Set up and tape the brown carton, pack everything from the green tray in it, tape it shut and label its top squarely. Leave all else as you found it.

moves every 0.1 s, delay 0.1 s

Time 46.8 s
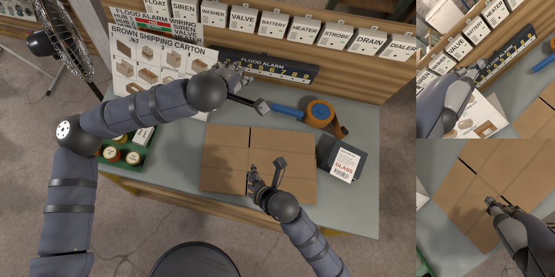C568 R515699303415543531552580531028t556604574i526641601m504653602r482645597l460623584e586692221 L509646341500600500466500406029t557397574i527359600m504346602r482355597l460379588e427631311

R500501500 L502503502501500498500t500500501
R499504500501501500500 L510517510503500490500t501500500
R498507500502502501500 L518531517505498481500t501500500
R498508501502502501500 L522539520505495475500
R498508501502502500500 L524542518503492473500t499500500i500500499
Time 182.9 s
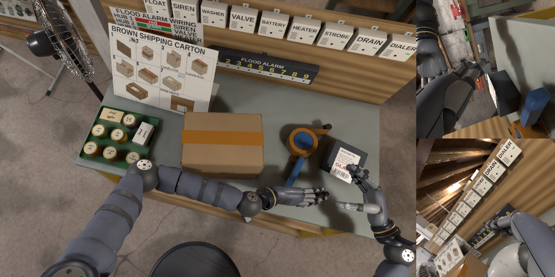C568 R595684294411495545545487588096t523491624i521606624m504608625r488607621l472604602e587700183 L569714305544547577413500549029t556396574i527357597m504347602r482356598l460377585e451679300

Rt523589455i505528478m500533484r495532479l491515487 Lt499500500
Rt490570459i503516484m500523486r496525482l491515485
Rm500512490r498512490l494511488 Lt501501500
Rt484515492i500504496m501508493r499506494l497506493 Lt501500500
Rt492506497r500504496
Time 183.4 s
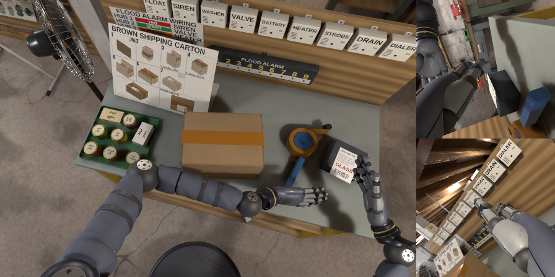C568 R595684294411495545545487588032t564597578i526641601m504648607r483641601l462620589e587699183 L569714305544547577413500549029t555396574i527357597m504347602r482355597l460377585e451679300

R498498502498501499500t495503499m500502497l499500499 L495492502495498498500
R495494507494503496500m500501498 L485475508484494494500
R491491511492505494500m500502497l499502498 L476462513474490490500t501500500
R487489512492505493500i500499500m500503497 L472457514470488488500
R484488511492506493500 L471456513468488488500
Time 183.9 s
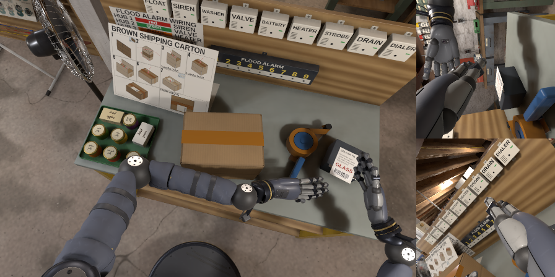C568 R594682297413503548548491587029t556604575i526644597m504652605r483645597l460620588e590697181 L563705308542559569410517540029t556396574i527357597m504347602r482355597l460377585e444677303

R483487509494506493500t500500499l500500499 L470455513467487488500e468488508
R483488507496506494500m500501498l500500499 L469454513466486488500t498500500
R484488506497505496500m500500499 L467452512465485488500
R484488504498505497500m500499501l500500499 L465451511465484488500t499500500
R485489503498504498500m500499501 L463450511465482487500
